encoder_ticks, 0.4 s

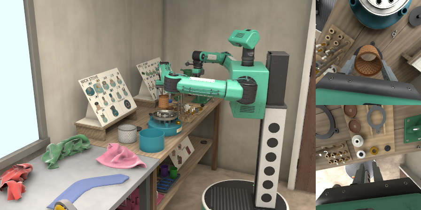R joints 109 79 -90 137 -74 99 77, 363 -334 988, -1 1 -100, -29 -96 -1, 22. L joints 94 2 -88 79 93 -95 -1, 577 -107 943, 0 3 -100, 98 21 1, 68. Torso joints 541. Base. Camera 256 2037 1570, 16 -94 -30, -99 -17 0
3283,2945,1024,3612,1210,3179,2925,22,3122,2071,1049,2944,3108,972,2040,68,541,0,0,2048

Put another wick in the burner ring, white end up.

3284,2944,1024,3613,1211,3178,2926,22,3059,1963,1019,2784,3056,1021,1923,58,541,0,0,2048
